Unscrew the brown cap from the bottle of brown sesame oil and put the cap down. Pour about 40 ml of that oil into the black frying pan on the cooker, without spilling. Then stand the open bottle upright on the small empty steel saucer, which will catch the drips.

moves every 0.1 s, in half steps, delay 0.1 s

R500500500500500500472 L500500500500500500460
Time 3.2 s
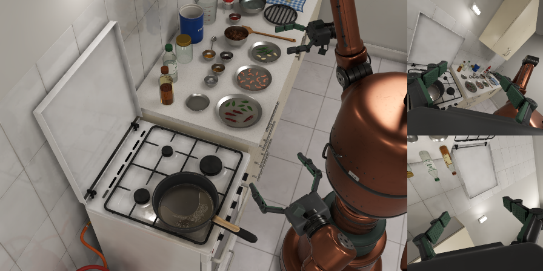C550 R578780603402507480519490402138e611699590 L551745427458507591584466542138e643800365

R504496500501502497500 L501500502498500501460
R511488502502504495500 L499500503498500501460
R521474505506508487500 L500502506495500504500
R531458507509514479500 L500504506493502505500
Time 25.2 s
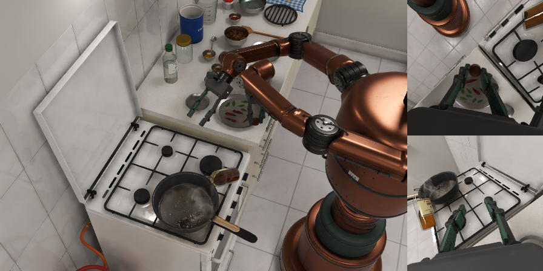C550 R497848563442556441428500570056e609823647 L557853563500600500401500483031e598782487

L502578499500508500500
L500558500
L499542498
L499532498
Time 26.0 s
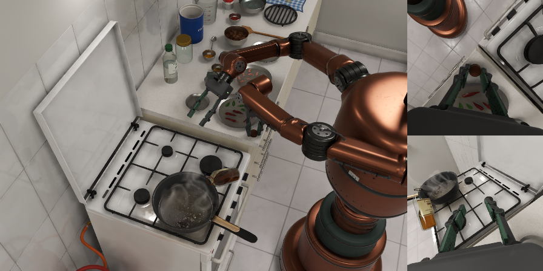C550 R497848563442556441428500570056e609823647 L557870563500600500401500488031e599792488

hold
hold
hold
hold
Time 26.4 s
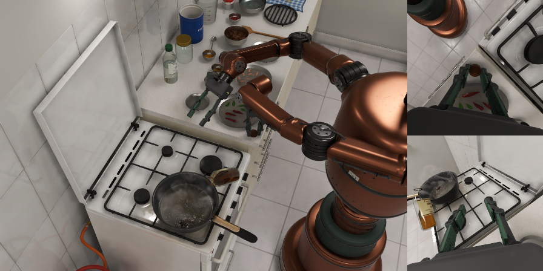C550 R497848563442556441428500570056e609823647 L557870563500600500401500488031e599792488

hold
hold
hold
hold
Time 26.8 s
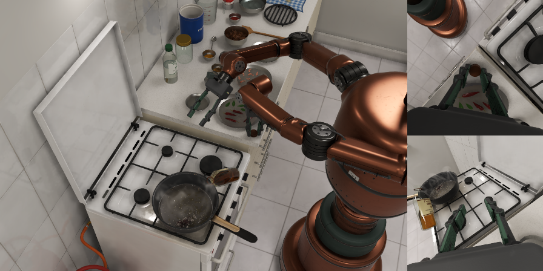C550 R497848563442556441428500570056e609823647 L557870563500600500401500488031e599792488

hold
hold
hold
hold
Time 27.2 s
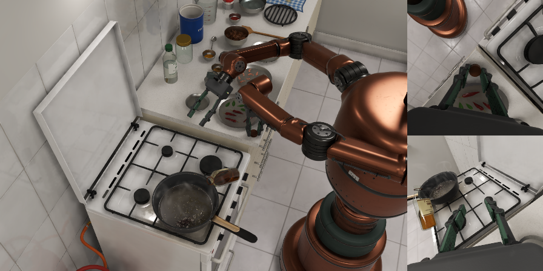C550 R497848563442556441428500570056e609823647 L557870563500600500401500488031e599792488

hold
hold
hold
hold
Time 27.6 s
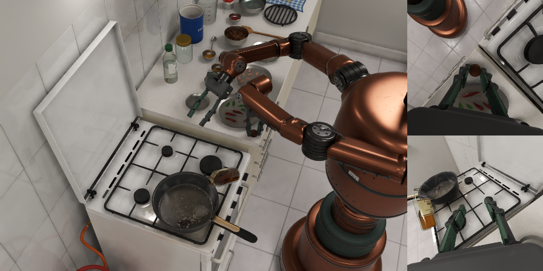C550 R497848563442556441428500570056e609823647 L557870563500600500401500488031e599792488

hold
hold
hold
hold
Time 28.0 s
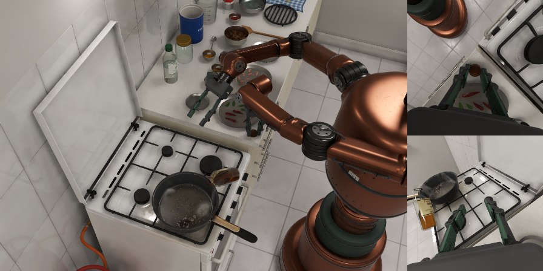C550 R497848563442556441428500570056e609823647 L557870563500600500401500488031e599792488

hold
hold
hold
hold
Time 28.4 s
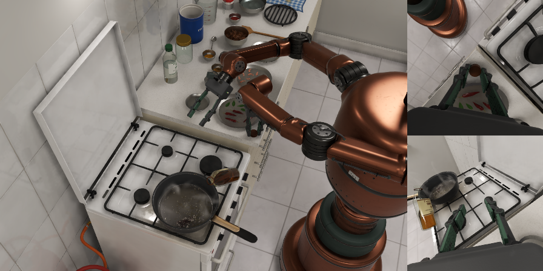C550 R497848563442556441428500570056e609823647 L557870563500600500401500488031e599792488

hold
hold
hold
hold
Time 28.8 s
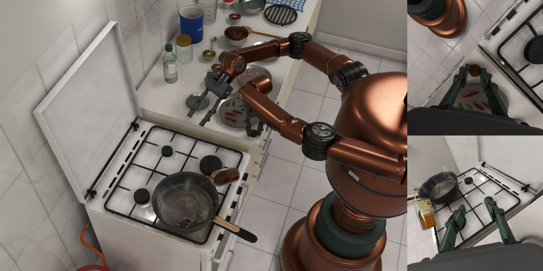C550 R497848563442556441428500570056e609823647 L557870563500600500401500488031e599792488

hold
hold
hold
hold
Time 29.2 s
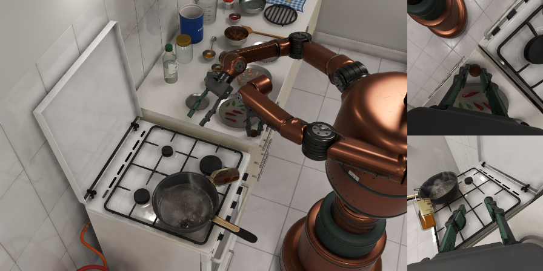C550 R497848563442556441428500570056e609823647 L557870563500600500401500488031e599792488

hold
hold
hold
hold
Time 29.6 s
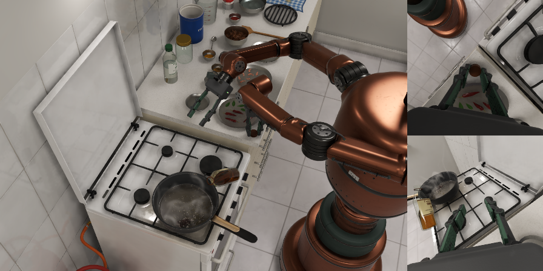C550 R497848563442556441428500570056e609823647 L557870563500600500401500488031e599792488

hold
hold
hold
hold
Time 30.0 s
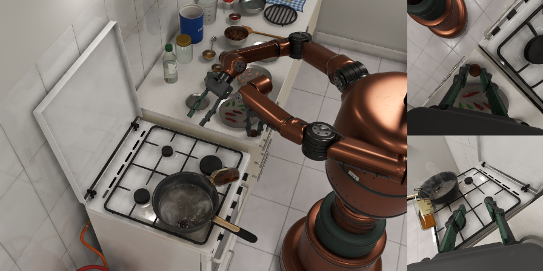C550 R497848563442556441428500570056e609823647 L557870563500600500401500488031e599792488

hold
hold
hold
hold
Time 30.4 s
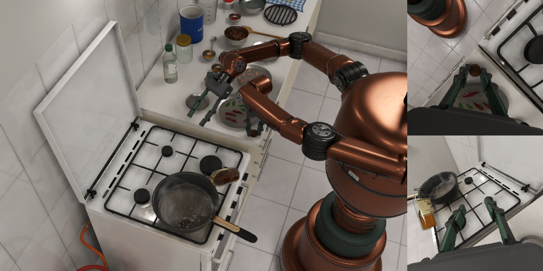C550 R497848563442556441428500570056e609823647 L557870563500600500401500488031e599792488

hold
hold
hold
hold
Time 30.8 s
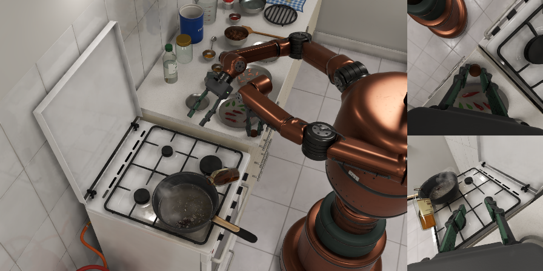C550 R497848563442556441428500570056e609823647 L557870563500600500401500488031e599792488

hold
hold
hold
hold
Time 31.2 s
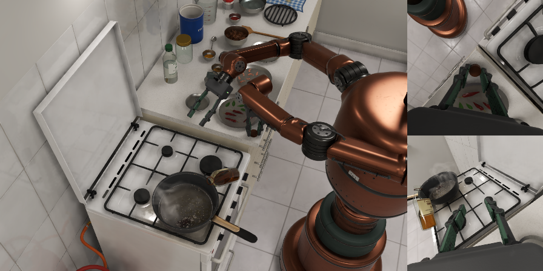C550 R497848563442556441428500570056e609823647 L557870563500600500401500488031e599792488

hold
hold
hold
hold
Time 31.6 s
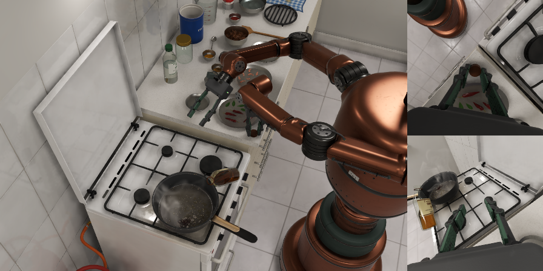C550 R497848563442556441428500570056e609823647 L557870563500600500401500488031e599792488

hold
hold
hold
hold
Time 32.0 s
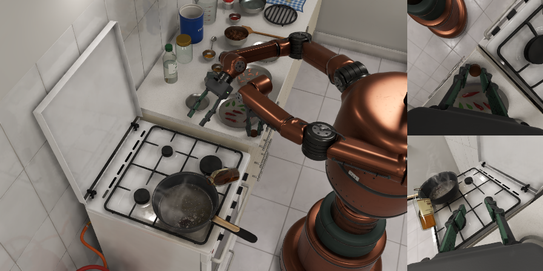C550 R497848563442556441428500570056e609823647 L557870563500600500401500488031e599792488

hold
hold
hold
hold
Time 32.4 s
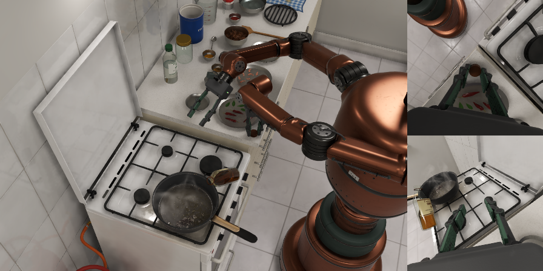C550 R497848563442556441428500570056e609823647 L557870563500600500401500488031e599792488

hold
hold
hold
hold
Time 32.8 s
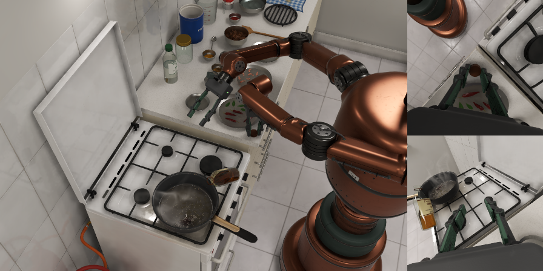C550 R497848563442556441428500570056e609823647 L557870563500600500401500488031e599792488

hold
hold
hold
hold
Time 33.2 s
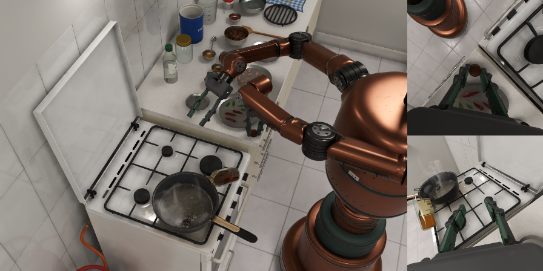C550 R497848563442556441428500570056e609823647 L557870563500600500401500488031e599792488

hold
hold
hold
hold
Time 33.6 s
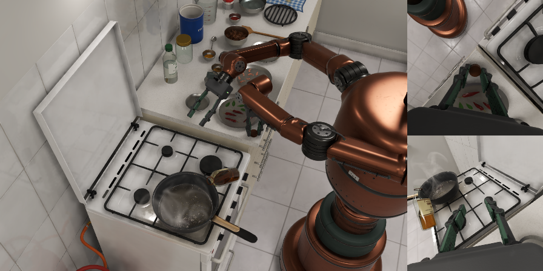C550 R497848563442556441428500570056e609823647 L557870563500600500401500488031e599792488

hold
hold
hold
hold
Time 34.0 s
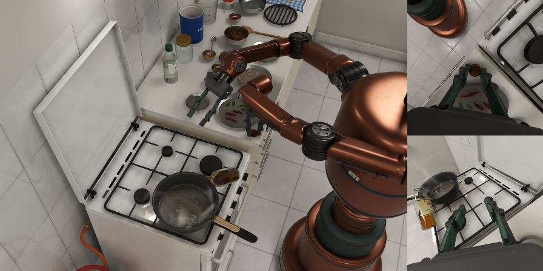C550 R497848563442556441428500570056e609823647 L557870563500600500401500488031e599792488

hold
hold
hold
hold
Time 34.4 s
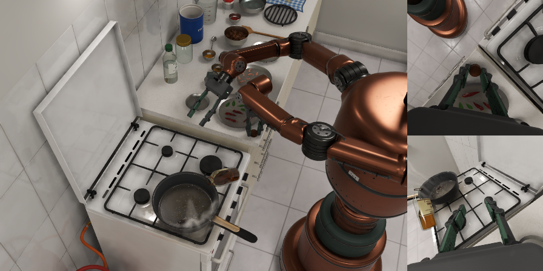C550 R497848563442556441428500570056e609823647 L557870563500600500401500488031e599792488

hold
hold
hold
hold
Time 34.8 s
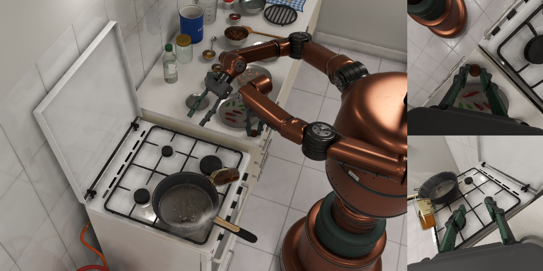C550 R497848563442556441428500570056e609823647 L557870563500600500401500488031e599792488

hold
hold
hold
hold
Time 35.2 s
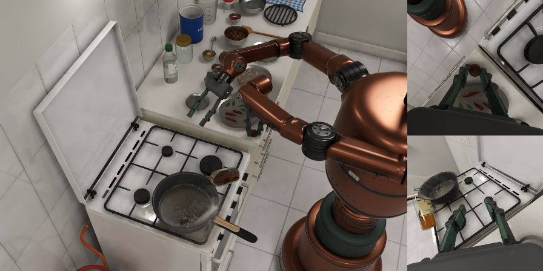C550 R497848563442556441428500570056e609823647 L557870563500600500401500488031e599792488

hold
hold
hold
hold
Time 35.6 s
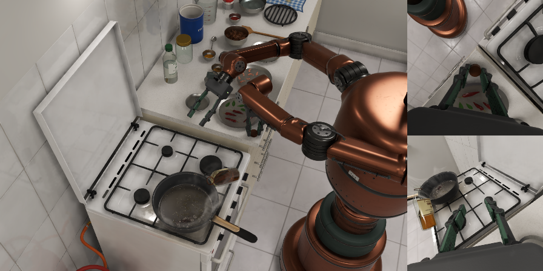C550 R497848563442556441428500570056e609823647 L557870563500600500401500488031e599792488

hold
hold
hold
hold
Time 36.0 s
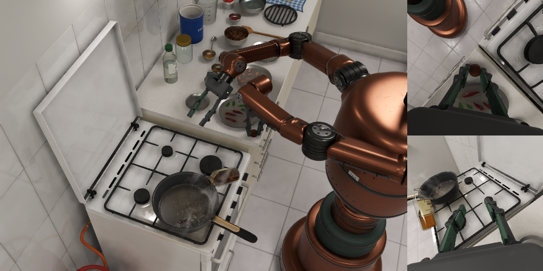C550 R497848563442556441428500570056e609823647 L557870563500600500401500488031e599792488

hold
hold
hold
hold
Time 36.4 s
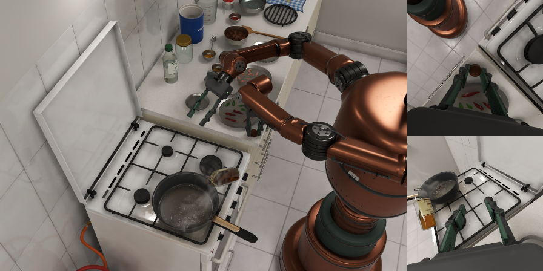C550 R497848563442556441428500570056e609823647 L557870563500600500401500488031e599792488

hold
hold
hold
hold
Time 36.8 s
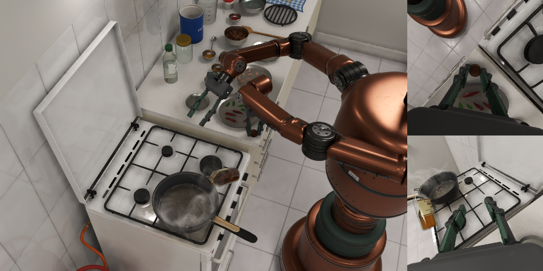C550 R497848563442556441428500570056e609823647 L557870563500600500401500488031e599792488

hold
hold
hold
hold
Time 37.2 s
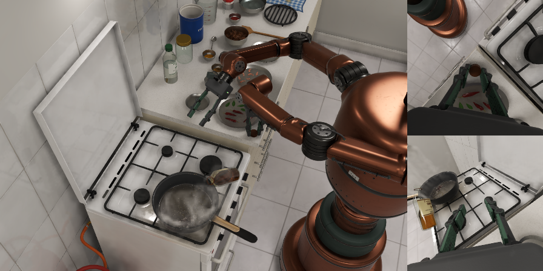C550 R497848563442556441428500570056e609823647 L557870563500600500401500488031e599792488

hold
R500498500498500501540 L501504497500500500519
R500498500498500501540
R500500500500500500540
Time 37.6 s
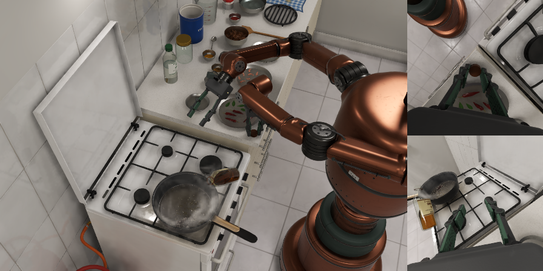C550 R497848563442556441428500570060e609823647 L557870563500600500401500488033e599792488

R501500497500500500537
hold
hold
hold
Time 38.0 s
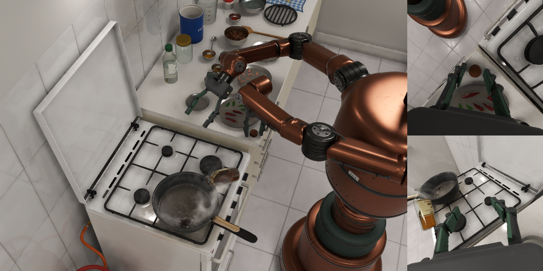C550 R497848563442556440428500570093e609824647 L557871563500600500401500488050e599792488

hold
L500490500
L502474499
L500452500
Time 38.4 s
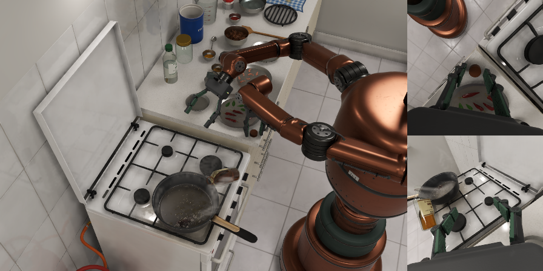C550 R497848563442556440428500570100e609824647 L557870563500600500401500488050e599792488

L502430499498502501500
L500408500496504501500
L501392497493510505500
L501382491491516505500
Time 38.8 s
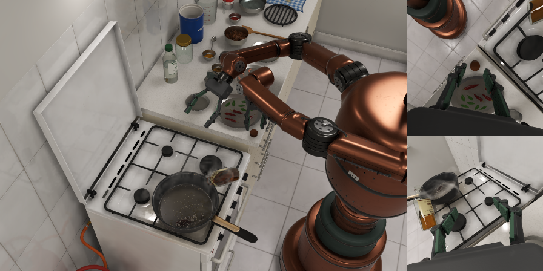C550 R497848563442556440428500570100e609824647 L557857563499600499401499489050e598786487

L501380476488520507500
R503496492503500497500 L502392450484524508500
R509490479506498493500 L505412419481528512500
R520482458512498487500 L505438391479530512500
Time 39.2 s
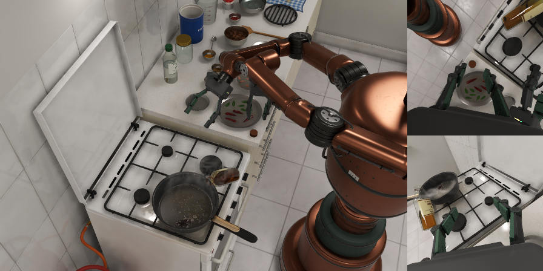C550 R497848563443557441428500570100e609823647 L557838558494599492400494502050e599772487

R531474435520496479500 L505458374479530512500
R539468418526496473500 L504472372480528510500
R542466415528496472500 L504480376482526509500
R543470417527496470500e401444454 L504486381481526507500
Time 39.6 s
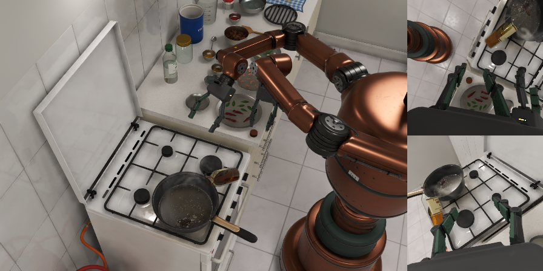C550 R502843551451569447427501568100e600810646 L558830538483597482403487521050e596761469

R543474417527496470500e393502434 L504488383481526507500
R544478413527496470500e383532414 L505488380482526509500
R546486407529496470500e377524397 L504486376480526510500
R548492402531496469500e377506386 L504486370480526510500e514472396
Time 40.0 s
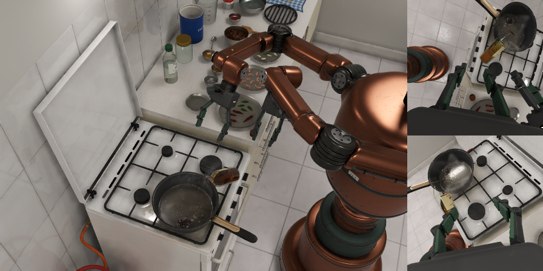C550 R510840537466584459426503567100e582805636 L559827518474594476409485538050e596755452

R550500402532494466500e383492378 L506484369480528510500
R548506402530494467500 L506484369480528510500
R547512405530494467500 L506484369480528510500
R545514410527496470500e421490372 L506484369480526510500
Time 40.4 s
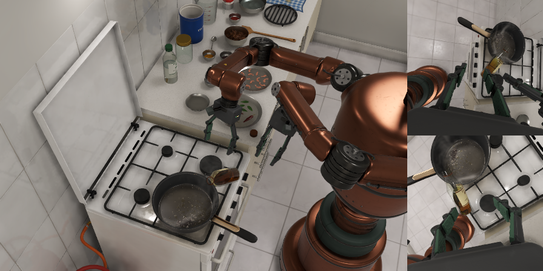C550 R518840521485596475425505566100e562805616 L560825495463588470418484555050e599750433

R537512428523496476500e442476400 L506484371480526510500
R527508447515498484500e463468431 L506484371478528510500
R515504473509498490500e481478462 L506482371478528510500
Re492490486 L507482373479528512500
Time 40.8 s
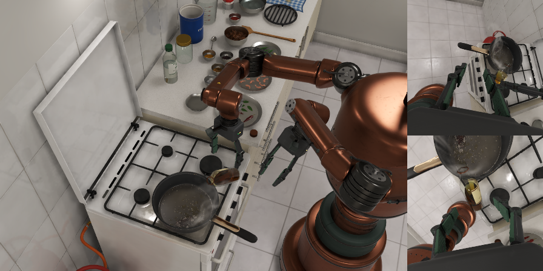C550 R525842508498599488424506565100e550802597 L561822472452582467429487569050e607745414

R502500499500500500500 L504482372481528512500
R500500500 L506484371481528512500
L504484372480528510500
L507484373480526510500e614500394
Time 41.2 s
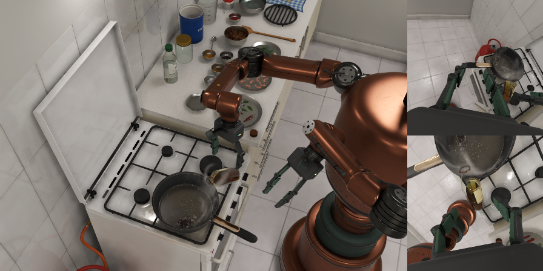C550 R525842508499599489424507565100e549801595 L562819450441574468444491582050e622743394

L506484376480526510500e621506402
L505484385483524511500e625508413
L505488406486520509500
L504490432490514506500
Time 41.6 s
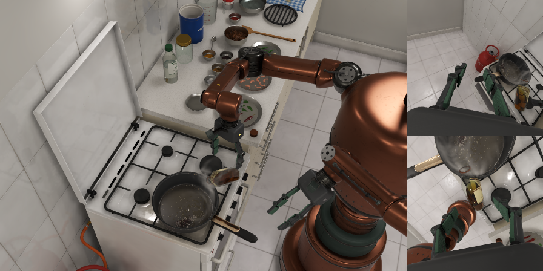C550 R525842508499599489424507565100e550801595 L563817428432567470458497591050e643744376

L501494463
hold
L499500498498500501500
hold
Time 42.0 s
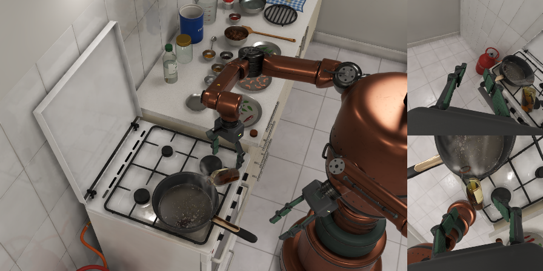C550 R525842508499599489424507565100e550801595 L563816422429564471462500593050e654746370

hold
hold
hold
hold
